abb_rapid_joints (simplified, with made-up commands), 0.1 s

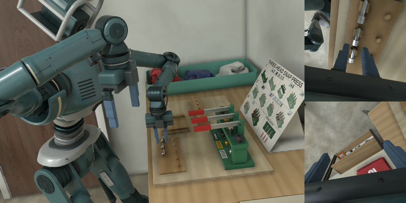R joints 129 57 -100 108 -62 105 -127, 383 -260 410, 0 0 -100, 0 100 0, 110. L joints 62 51 -92 133 60 -85 18, 282 162 73, 0 0 -100, 92 40 0, 26. Torso joints 422. Base. Camera 763 -889 735, -40 83 -39, 92 38 -12
T_ROB_R: MoveAbsJ [129.1,57.1,-100.1,108.1,-62.5,105.0,-127.2], v10, fine, tool0;
T_ROB_R: g_MoveTo 110.0;
T_ROB_L: MoveAbsJ [61.7,50.6,-92.3,133.4,60.4,-85.3,18.0], v10, fine, tool0;
T_ROB_L: g_MoveTo 25.5;
Set_torso [422.5];
Set_base [0.0,0.0,0.0];

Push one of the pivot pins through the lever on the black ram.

T_ROB_L: MoveAbsJ [61.0,50.6,-92.7,133.0,59.4,-84.7,18.1], v60, fine, tool0;
